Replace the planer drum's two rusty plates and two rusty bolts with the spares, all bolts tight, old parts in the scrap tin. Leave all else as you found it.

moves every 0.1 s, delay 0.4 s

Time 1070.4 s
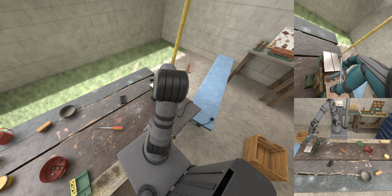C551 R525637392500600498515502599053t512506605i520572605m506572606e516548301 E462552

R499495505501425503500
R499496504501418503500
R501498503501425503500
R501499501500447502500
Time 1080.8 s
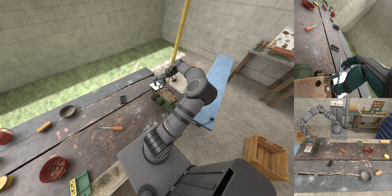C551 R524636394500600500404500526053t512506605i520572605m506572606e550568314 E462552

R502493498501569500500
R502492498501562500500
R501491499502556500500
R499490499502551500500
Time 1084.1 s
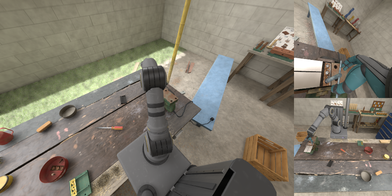C551 R525636392500600500600500503053t512506605i520572605m506572606e505558320 E462552

R501499501501441500500
R502498503502449500500
R503498504502455500500e531501495
R503499504502454500500
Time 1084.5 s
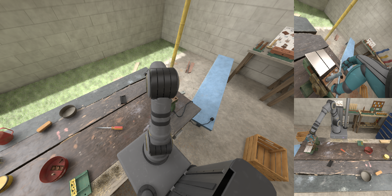C551 R525636392499600498563502577053t512506605i520572605m506572606e511549305 E462552

R502498504502451501500
R501497504502447502500
R499495505502439502500
R499494505501430503500
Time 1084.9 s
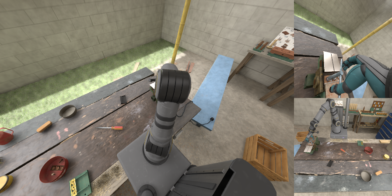C551 R525636392501600498513502599053t512506605i520572605m506572606e517548301 E462552

R499494505501422503500
R500496504501417503500
R501498502500431503500
R501500501500455502500
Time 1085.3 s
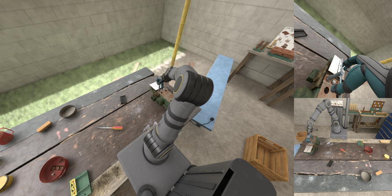C551 R525637393502600498458503591053t512506605i520572605m506572606e532551302 E462552

R502500500499493501500
R501498499500531501500
R501495499500559500500
R502493498500576500500
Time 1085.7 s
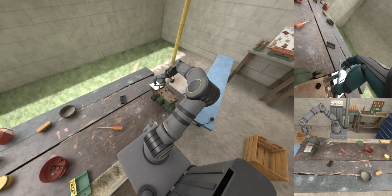C551 R524635394501600500406501534053t512506605i520572605m506572606e549565311 E462552

R502492497500578500500
R502493497500572500500
R502493498501565500500
R501492499502558500500
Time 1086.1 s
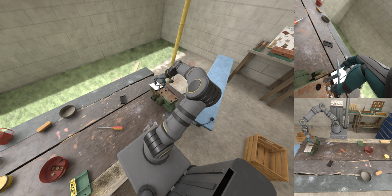C551 R524635394501600500418501557053t512506605i520572605m506572606e548563310 E462552

R500490500502553500500
R499489500502549500500
R499490500502548499500
R499493500501553499500e476500505
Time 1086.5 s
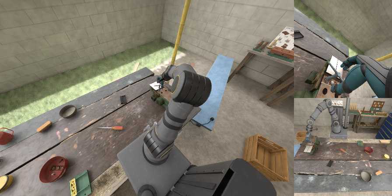C551 R525634393500600497479503598053t512506605i520572605m506572606e530550301 E462552

R500495501501561498500
R500496501501569498500
R500497502501577497500
R499497501500582496500
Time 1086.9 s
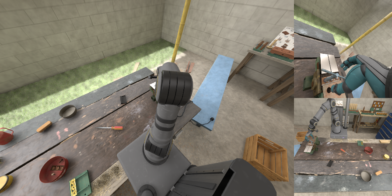C551 R525631392499600498531502595053t512506605i520572605m506572606e517547298 E462552

R498498501499585496500
R496499500499586497500
R496500500499586498500
R495503499498572498500
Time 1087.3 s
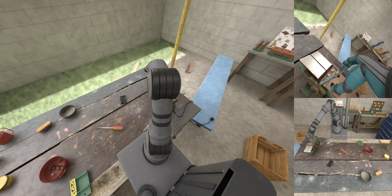C551 R525630392497600500585503552053t512506605i520572605m506572606e512548304 E462552

R496508499498548499500
R497513499
R499516499
R500516500499490500500
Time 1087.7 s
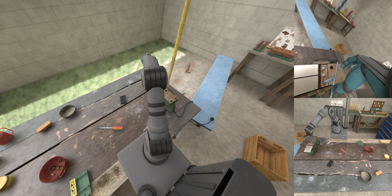C551 R525630392499600502594501466053t512506605i520572605m506572606e506558321 E462552

R501511500500464500500e502479480
R501506500500440500500
R502501499500424500500
R501499499500417500500
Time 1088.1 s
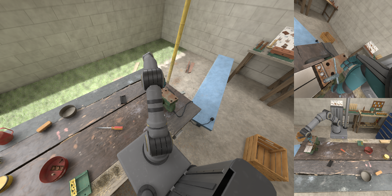C551 R524633392500600500580500439053t512506605i520572605m506572606e505567330 E462552

R501499500500415500500
R501499500500417500500
R500499500500422499500
R500500500500428500500
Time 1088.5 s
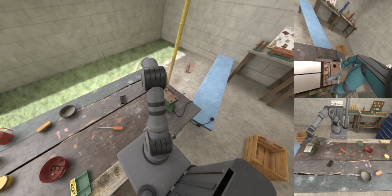C551 R525636392500600500600500492053t512506605i520572605m506572606e506559322 E462552

R500499500501437500500
R501499501501446500500
R502498503502452500500
R503498504502455500500
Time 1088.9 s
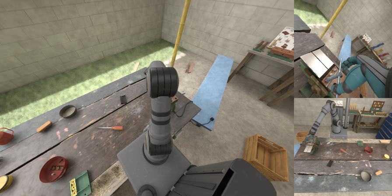C551 R525636393499600499572501570053t512506605i520572605m506572606e511550307 E462552

R503499504502453500500e543506499
R502498504501450500500e554512501
R500497504501445501500e564519504
R499494505502436502500e571529510
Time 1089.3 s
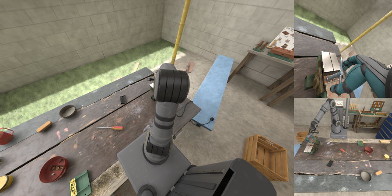C551 R525636392500600498521502598053t512506605i520572605m506572606e516547301 E462552

R499494505502427503500
R499495505501420503500
R500497503501419503500
R501499502500437503500
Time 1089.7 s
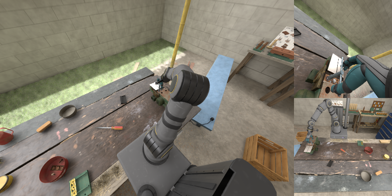C551 R525637393502600497470503595053t512506605i520572605m506572606e529550301 E462552

hold
hold
hold
R500500500500498500500
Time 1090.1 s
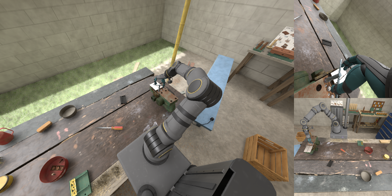C551 R524635394502600500410501544053t512506605i520572605m506572606e548563309 E462552

hold
R499500500
hold
hold
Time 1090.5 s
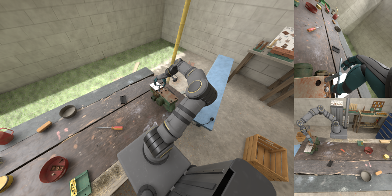C551 R525636394500600500403500522053t512506605i520572605m506572606e552570315 E462552

R500498500500525500500
R500497500500550500500
R501494499500571500500
R502492497500579500500
R502492497500577500500
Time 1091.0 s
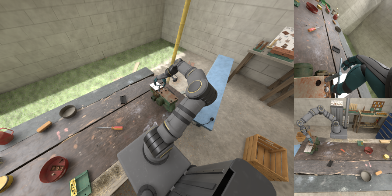C551 R524636394500600500402500522053t512506605i520572605m506572606e552570315 E462552

R503493497500571500500
R502492498501564500500
R501491499502557500500
R499489500502552499500
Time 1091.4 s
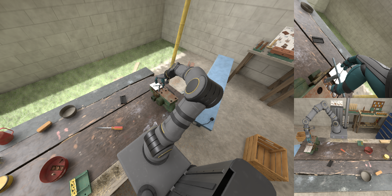C551 R524634394500600499438501578053t512506605i520572605m506572606e544558305 E462552

R498489500502548499500
R499491500501550499500e472499501
R500494501501557499500e477503510
R500496501501565498500
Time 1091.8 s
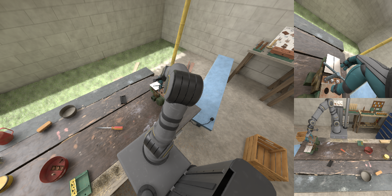C551 R526633393500600498501502600053t512506605i520572605m506572606e524548299 E462552

R500497502501573497500
R500497501501579496500
R499498501500583496500
R497499500500586497500
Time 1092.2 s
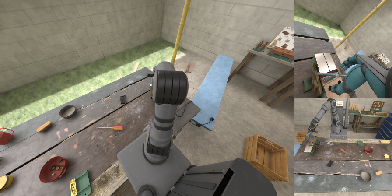C551 R525631392498600498551503586053t512506605i520572605m506572606e515547299 E462552

R496500500499586498500
R495501500498582498500
R495505500498561499500
R496509499
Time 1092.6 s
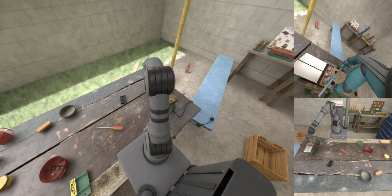C551 R525630392498600500598502522053t512506605i520572605m506572606e509551310 E462552

R498514499
R499517499499504500500
R500514499499489500500
R500509500499476500500
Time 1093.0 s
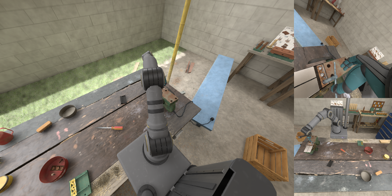C551 R524630392500600501584501446053t512506605i520572605m506572606e505564327 E462552

R500503500500465500500e501478479
R501500499500458500500
R502499500500445500500
R502499500500433500500
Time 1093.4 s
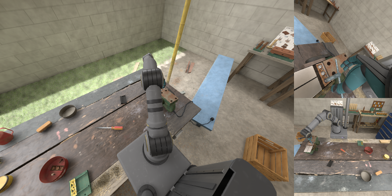C551 R524635392500600500582500443053t512506605i520572605m506572606e505567330 E462552

R502499500500422500500
R501499500500418500500
R500500500500421500500
R500500500500426500500
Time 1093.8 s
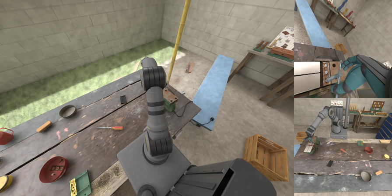C551 R525636392500600500599500485053t512506605i520572605m506572606e506560323 E462552

R500500500501433500500
R501499501501442500500
R502498502502449500500
R502498503502455500500
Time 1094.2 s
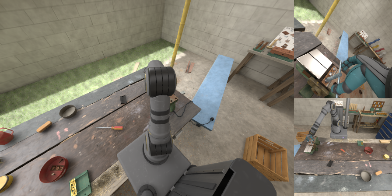C551 R525636393499600499578501563053t512506605i520572605m506572606e510550308 E462552

R503498504501455500500
R502499504501453500500e547508501
R501498505501449501500
R500496505502443503500
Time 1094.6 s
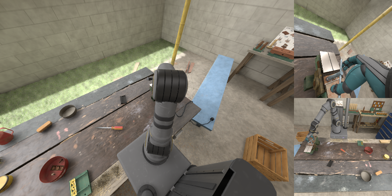C551 R525636392500600498526502596053t512506605i520572605m506572606e515547301 E462552

R499494505501433503500
R498494505501425503500
R499495504501419503500
R500498502500425503500
